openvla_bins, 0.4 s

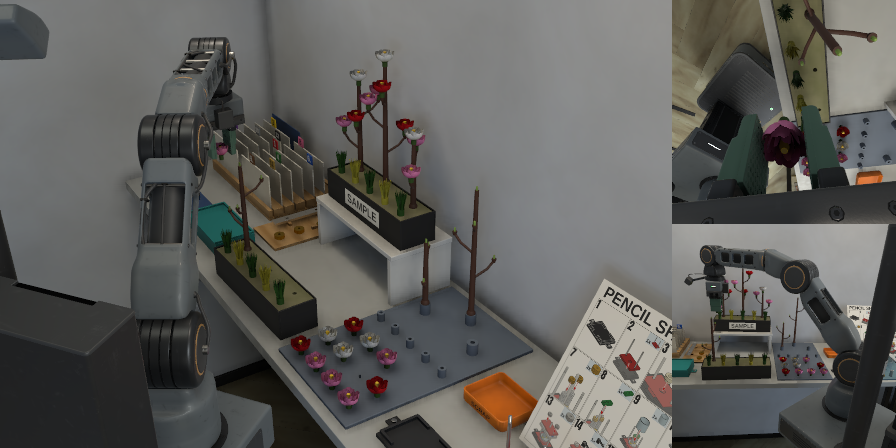R -229 -149 1722, 4 88 47, 86 -27 43, 29. Camera 1816, -3 -88 -48

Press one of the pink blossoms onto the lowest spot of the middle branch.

109 146 191 129 127 127 70
